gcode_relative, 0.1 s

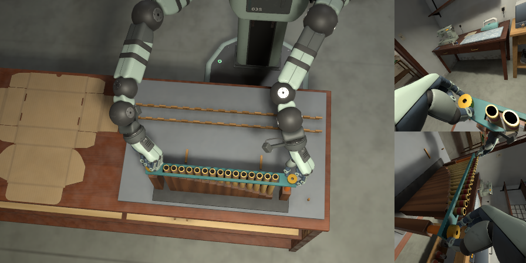R 696 -325 258, 42 -16 -89, 36 93 0, 11, tips 13 23 104, 13 58 106, 6 36 61, -8 34 55. L 698 96 259, 31 -22 -92, -59 -81 -1, 14, tips 12 -21 105, 13 -58 106, 5 -37 62, -8 -34 56. Base. Camera 1066 -75 1664, -33 -8 -94, -10 99 -5

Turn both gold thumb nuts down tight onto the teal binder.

T1 G91 G1 X0.9 Y0.9 Z-0.7 A1.1 B1.5 C-7.5 S0.0
T1 M100 (ring) 0.0 0.0 -1.3
T2 G91 G1 X0.0 Y0.4 Z0.1 A1.7 B1.6 C-6.9 S0.0
T2 M100 (thumb) 1.0 -4.8 -2.0
T2 M100 (index) 1.0 3.9 -2.4
